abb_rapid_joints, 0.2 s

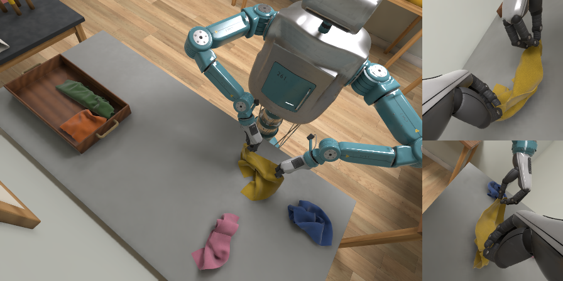R joints 96 26 -114 114 58 -35 34, 391 12 905, -1 0 -100, 35 94 -1, 0, tips 16 42 122, 21 56 124, 4 57 124. L joints 91 63 -110 128 43 -44 50, 421 191 912, 0 0 -100, -82 57 0, 0, tips 16 -41 122, 21 -56 124, 4 -56 124. Torso joints 326. Base. Camera 938 69 1792, -44 -20 -87, -59 80 12
T_ROB_R: MoveAbsJ [95.7,25.6,-114.0,113.5,58.3,-34.9,34.3], vmax, fine, tool0;
T_ROB_R: g_MoveTo 0.0;
T_ROB_R: Set_thumb [15.6,41.7,122.4];
T_ROB_R: Set_index [21.0,55.7,124.3];
T_ROB_R: Set_middle [3.9,57.3,124.4];
T_ROB_L: MoveAbsJ [91.5,62.8,-110.4,127.8,43.5,-43.9,49.6], vmax, fine, tool0;
T_ROB_L: g_MoveTo 0.0;
T_ROB_L: Set_thumb [15.8,-41.0,122.2];
T_ROB_L: Set_index [20.9,-55.8,124.1];
T_ROB_L: Set_middle [4.2,-56.1,123.6];
Set_torso [325.6];
Set_base [0.0,0.0,0.0];

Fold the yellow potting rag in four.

T_ROB_R: MoveAbsJ [97.1,28.1,-111.9,115.8,57.8,-38.7,38.8], vmax, fine, tool0;
T_ROB_R: Set_thumb [16.5,49.0,119.6];
T_ROB_R: Set_index [20.6,50.3,122.3];
T_ROB_R: Set_middle [4.1,54.8,123.3];
T_ROB_L: MoveAbsJ [94.2,62.6,-109.5,128.7,47.5,-45.4,47.9], vmax, fine, tool0;
T_ROB_L: Set_thumb [15.9,-46.7,119.9];
T_ROB_L: Set_index [20.3,-51.9,122.6];
T_ROB_L: Set_middle [4.3,-54.9,123.1];
